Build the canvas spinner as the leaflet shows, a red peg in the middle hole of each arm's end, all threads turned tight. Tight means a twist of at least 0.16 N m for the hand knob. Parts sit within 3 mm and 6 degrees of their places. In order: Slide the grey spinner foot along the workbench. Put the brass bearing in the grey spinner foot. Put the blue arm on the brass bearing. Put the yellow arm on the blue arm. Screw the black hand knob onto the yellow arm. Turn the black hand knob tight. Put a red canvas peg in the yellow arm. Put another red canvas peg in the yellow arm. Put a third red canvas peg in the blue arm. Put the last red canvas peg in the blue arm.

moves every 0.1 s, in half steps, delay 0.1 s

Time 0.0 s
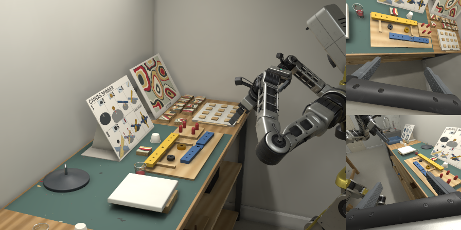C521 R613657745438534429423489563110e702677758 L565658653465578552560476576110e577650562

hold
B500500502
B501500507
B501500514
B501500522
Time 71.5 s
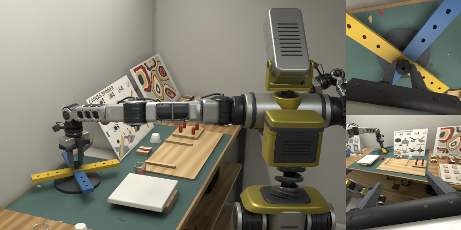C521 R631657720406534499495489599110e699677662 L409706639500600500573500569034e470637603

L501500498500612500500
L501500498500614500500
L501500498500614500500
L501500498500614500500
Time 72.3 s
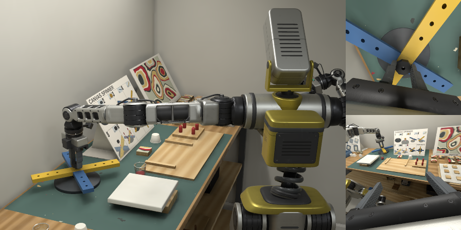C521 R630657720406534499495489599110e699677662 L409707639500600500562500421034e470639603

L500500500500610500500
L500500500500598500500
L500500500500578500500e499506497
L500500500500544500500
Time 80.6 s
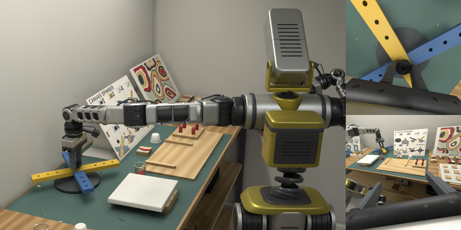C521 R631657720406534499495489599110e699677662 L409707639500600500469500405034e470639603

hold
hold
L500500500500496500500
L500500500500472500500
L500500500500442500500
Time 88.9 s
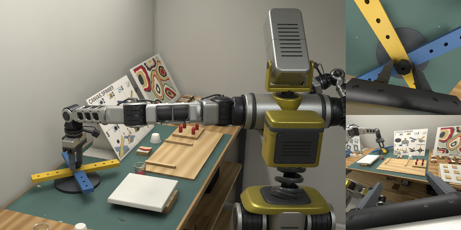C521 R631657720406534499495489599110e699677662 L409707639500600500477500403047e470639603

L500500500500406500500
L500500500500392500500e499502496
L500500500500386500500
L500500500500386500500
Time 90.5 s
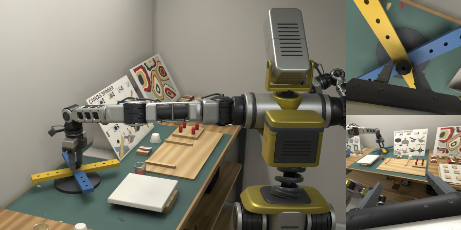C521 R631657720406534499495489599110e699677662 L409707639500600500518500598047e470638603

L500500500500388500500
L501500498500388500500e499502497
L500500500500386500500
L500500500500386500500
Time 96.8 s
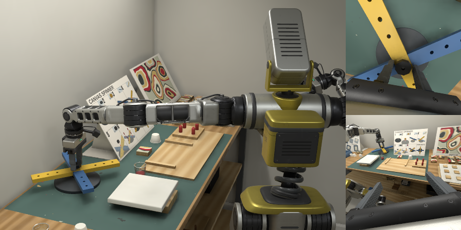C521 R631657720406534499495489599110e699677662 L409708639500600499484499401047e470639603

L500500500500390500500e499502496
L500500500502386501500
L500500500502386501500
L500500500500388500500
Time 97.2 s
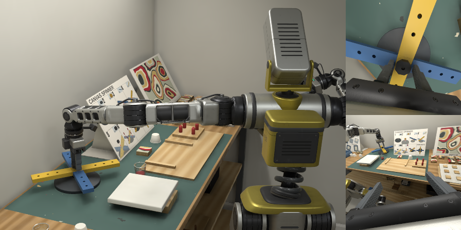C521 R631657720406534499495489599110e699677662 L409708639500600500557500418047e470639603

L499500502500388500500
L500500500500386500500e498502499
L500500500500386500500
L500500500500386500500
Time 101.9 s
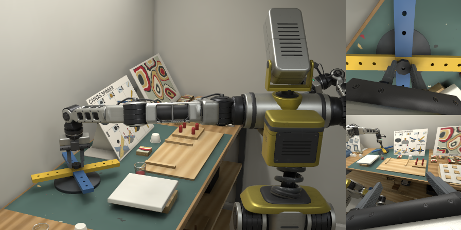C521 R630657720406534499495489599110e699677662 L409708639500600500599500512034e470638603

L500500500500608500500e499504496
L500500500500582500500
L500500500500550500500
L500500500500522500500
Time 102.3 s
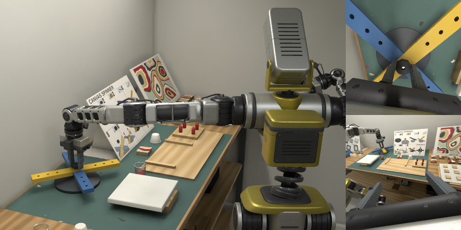C521 R630657720406534499495489599110e699677662 L409708639500600500582500442034e470639603

hold
hold
L500500500500510500500
L500500500500520500500
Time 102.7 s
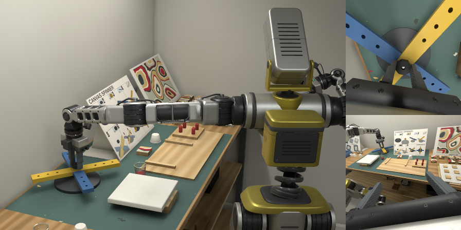C521 R631657720406534499495489599110e699677662 L409708639500600500576500435034e470639603

L500500500500522500500
L500500500500522500500
L500500500500524500500
L500500500500524500500
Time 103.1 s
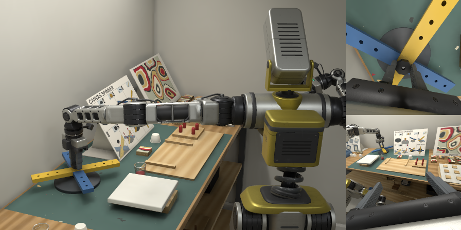C521 R631657720406534499495489599110e699677662 L409708639500600500566500425034e470639603

L500500500500524500500
L500500500500522500500
L500500500500518500500
L500500500500512500500
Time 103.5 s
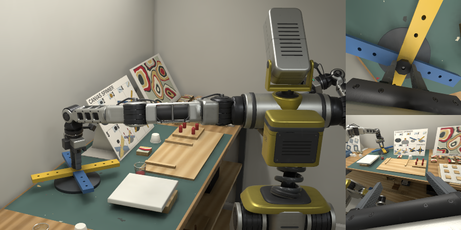C521 R631657720406534499495489599110e699677662 L409708639500600500553500415034e470639603

L500500500500510500500
L500500500500510500500
L500500500500510500500
L500500500500510500500
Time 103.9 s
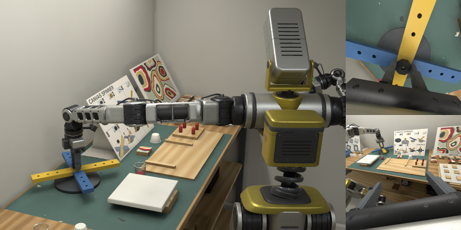C521 R631657720406534499495489599110e699677662 L409708639500600500547500411034e470639603

L500500500500514500500
L500500500500520500500
L500500500500516500500
L500500500500496500500
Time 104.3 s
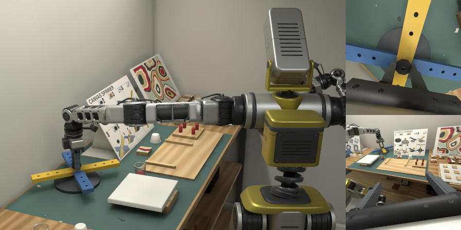C521 R631657720406534499495489599110e699677662 L409708639500600500540500408035e470638603

hold
hold
hold
hold
L500500500500498500518
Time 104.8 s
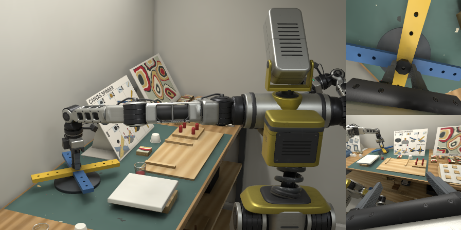C521 R630657720406534499495489599110e699677662 L409708639500600500541500409034e470638604

hold
hold
hold
L502490501
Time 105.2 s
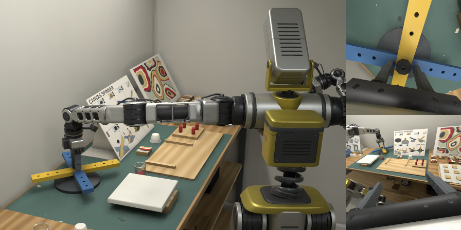C521 R631657720406534499495489599110e699677662 L409708639500600500542500409052e470638604

L502470501
L518462517503494499500
L547468543506482494500
L569482565509472492500
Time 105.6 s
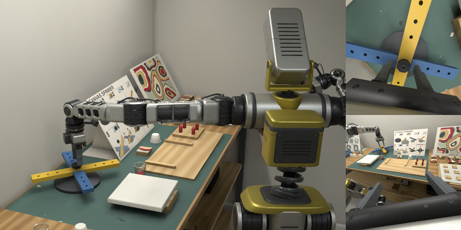C521 R631657720406534499495489599110e699677662 L411702642501600501545501411052e470637602

L580494576510468491500
L583500579510468489500
L585502579510466489500e503504492
L583502579511466491500e499510497
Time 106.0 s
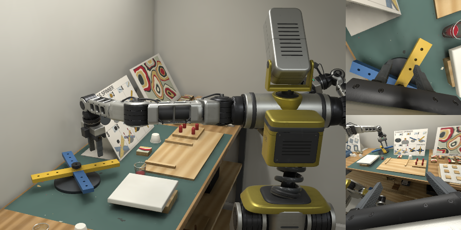C521 R631657720406534499495489599110e699677662 L428701658506599509564503423052e471636598

L583500579511466491500
L583500581512466489500
L582502583512466489500
L579502584511466491500
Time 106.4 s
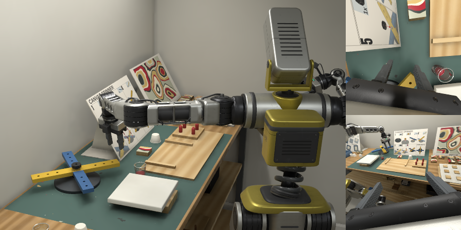C521 R631657720406534499495489599110e699677662 L446701675509598519581504442052e471637599

L577500583513466494500
L577500585513466494497
L575500584513466494500
L574502586515466494497
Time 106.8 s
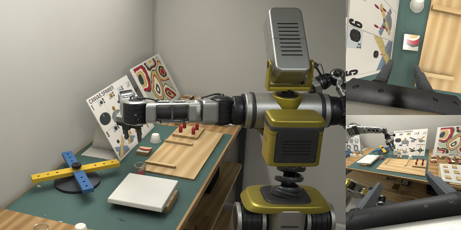C521 R631657720406534499495489599110e699677662 L463701693508595530593504464049e470638605

L572500588514466496500
L572500588514466496500
L569500589514466496500
L569500589515466499496
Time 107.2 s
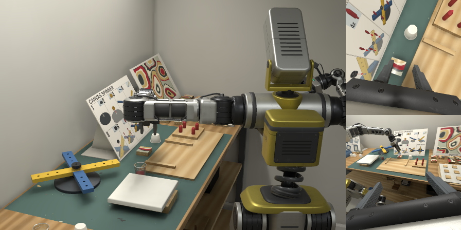C521 R631657720406534499495489599110e699677662 L478701711502592540599503488048e469639617

L567500590515466501500
L564500591515466501497
L562500591515466501500e527510596
L565500589515466501500
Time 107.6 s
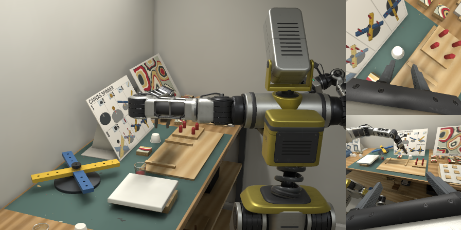C521 R630657720406535499495489599110e699677662 L492701731490587549599504513041e472643635

L565496589515466501500
L562504586515466501496
L559510583515468501500
L547528567513474500500
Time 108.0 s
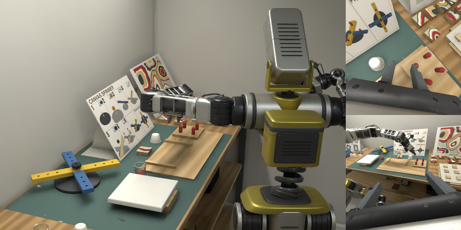C521 R631657720406535499495489599110e699677662 L505702750477581553593502537037e481646656

L529550539506484500500
L511560516
L503552505502498501500
L502536501
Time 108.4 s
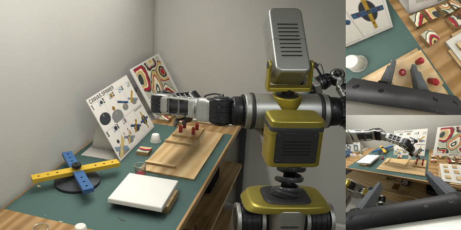C521 R630657720406535499495489599110e699677662 L511712758472579554589500546037e491651667

hold
L500504500
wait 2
L501500498
L501500496500500500463
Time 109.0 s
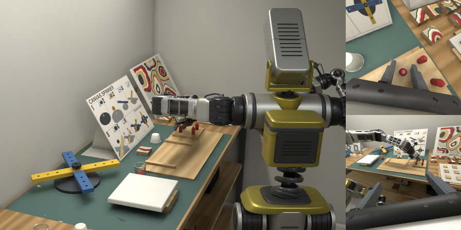C521 R631657720406534499495489599110e699677662 L511715758471579555589500546037e492653667

L501502496
hold
hold
hold
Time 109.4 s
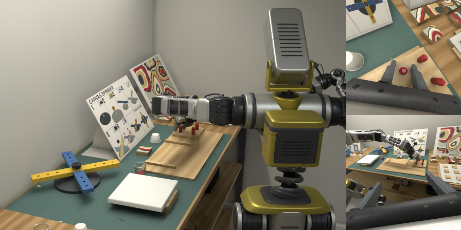C521 R631657720406534499495489599110e699677662 L511715757471579555589500546037e492654667

hold
L500496500
L500478500
L499456497
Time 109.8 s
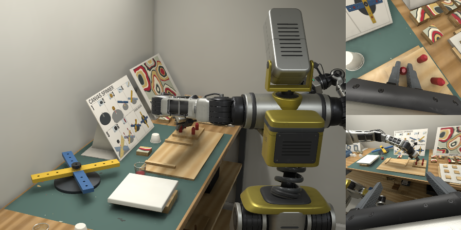C521 R631657720406534499495489599110e699677662 L511715757471579555589500546017e492653667

L487436483500496500500
L470428464500492500500e466464470
L449448438500486500500e455470451
L435476419500480500500e448478434
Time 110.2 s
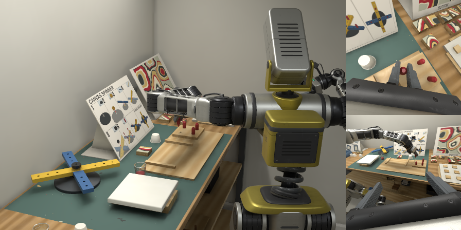C521 R631657720406534499495489599110e699677662 L507701752469578554587500550017e487648663

L427494410498478499500e451490426
L427496410498478499500e455494421
L426496407500478500500e460486419
L426496407500478500500
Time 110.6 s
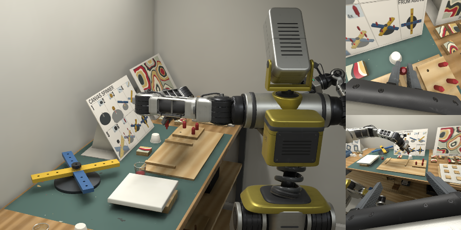C521 R631657720406534499495489599110e699677662 L492699733461579548578500563017e477645648

L428494408500478500500
L428496408498478499500
L424496411498478499500
L424496411500478500500
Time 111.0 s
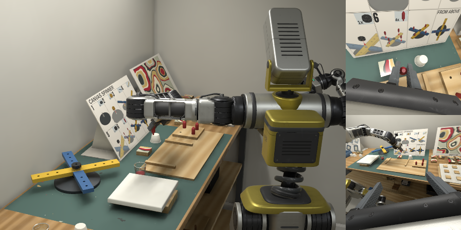C521 R631657720406534499495489599110e699677662 L477698713454579541567500574017e470642629

L422496412500478500500
L421496414500478500500
L419496416500478500500
L419496416499478502500
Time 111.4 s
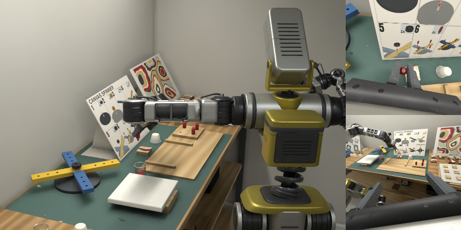C521 R631657720406534499495489599110e699677662 L460697694449579534554499584017e469638610

L418494417497478501500e513488430
L416494419498478499500e516492434
L412494422500478500500e517490443
L412496422500478500500e517490451
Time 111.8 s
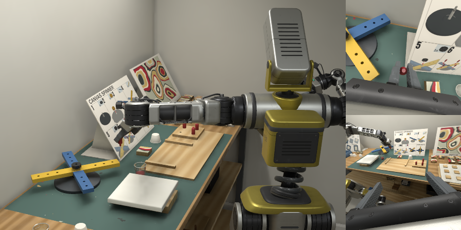C521 R631657720406534499495489599110e699677662 L442696677444579524540500592017e472635595

L414496424500478500500e515492461
L411496426500478500500e513496467
L409494427499480502500
L408494429499480502500
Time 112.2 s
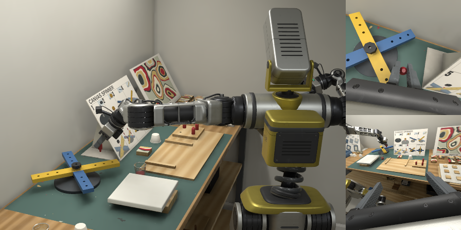C521 R631657720406534499495489599110e699677662 L423695660441579515524500597017e475634586

L408496429500478500500
L410496429500478500500
L410494429500478500500e499506502
L410494429499478502500e494508513
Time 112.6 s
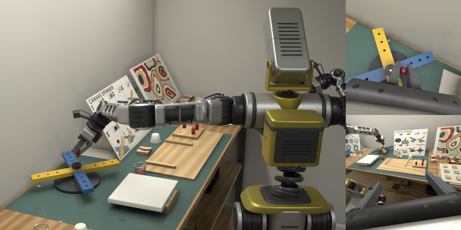C521 R631657720406534499495489599110e699677662 L404694645439579506509500600017e476633584

L409494431499478502500e491508520
L413498433500480500500e486512529
L429514447500484500500
L451532463499488502500
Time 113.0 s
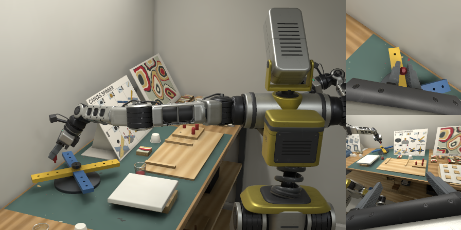C521 R631657720406534499495489599110e699677662 L385694630439579496494500600017e474635588

L476540483
L491538495
L500524500
hold
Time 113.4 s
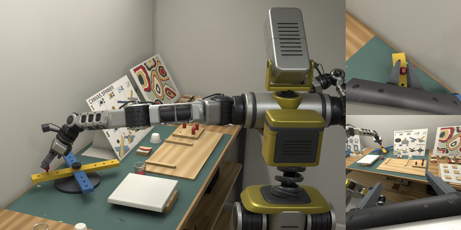C521 R631657720406534499495489599110e699677662 L380701627438579493490500599017e472637593

hold
hold
L499502502
L501504503
L501504503
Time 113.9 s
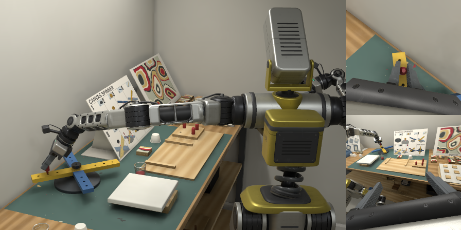C521 R631657720406534499495489599110e699677662 L380702627438579494490500599017e472637593

L500506500
hold
hold
hold
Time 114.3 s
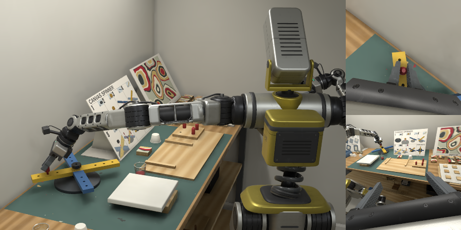C521 R631657720406534499495489599110e699677662 L380703627438579494490500599017e472637594

hold
L502500501
hold
L500500500
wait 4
L500502500
hold
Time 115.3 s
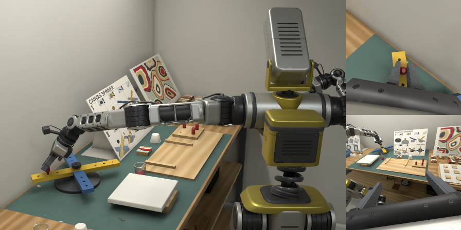C521 R631657720406534499495489599110e699677662 L380703627438579494490500599017e472637594

L500502500
L500502500
L500504500
L500504500
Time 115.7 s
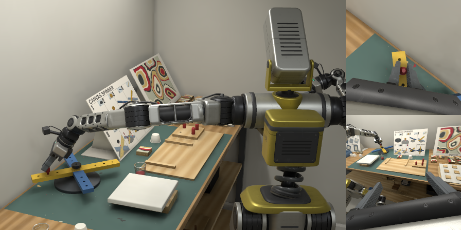C521 R631657720406534499495489599110e699677662 L380703627439579494490500599017e472637594

L499506502
L500506500
L500508500
L501508498
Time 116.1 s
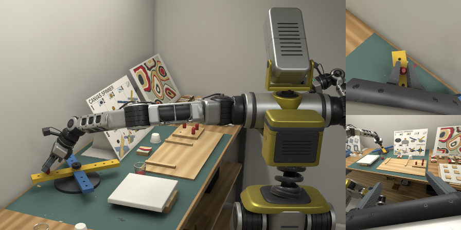C521 R631657720406534499495489599110e699677662 L380705627438579494490500600017e472638595

L500506500
L500504500
hold
hold
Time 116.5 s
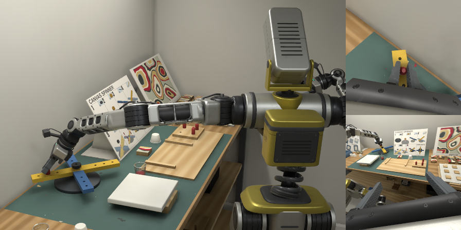C521 R631657720406534499495489599110e699677662 L380706627439579494490500600017e472638595

hold
L500500500500500500516
hold
hold
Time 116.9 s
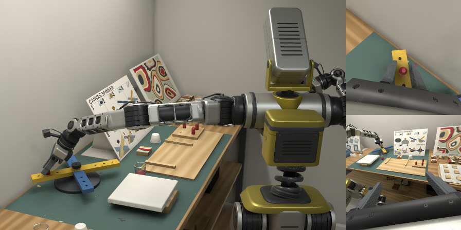C521 R631657720406534499495489599110e699677662 L380706627439579494490500599033e472638595

hold
L500488500
L500468500
L510450508500502500500
L528438522500508500500e512492464
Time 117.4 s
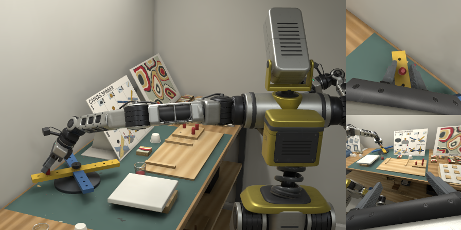C521 R630657720406534499495489599110e699677662 L380703627439579494490500599033e472637594

L552446539500512500500
L574474557500518500500
L587498567500522500500
L593506569501522498500
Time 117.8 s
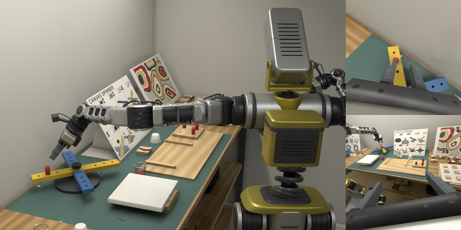C521 R631657720406534499495489599110e699677662 L391693635438579499499500600033e475635586

L593506569501522498500
L592508571501522498500e502502494
L592508571499522497500
L592508571499524497500
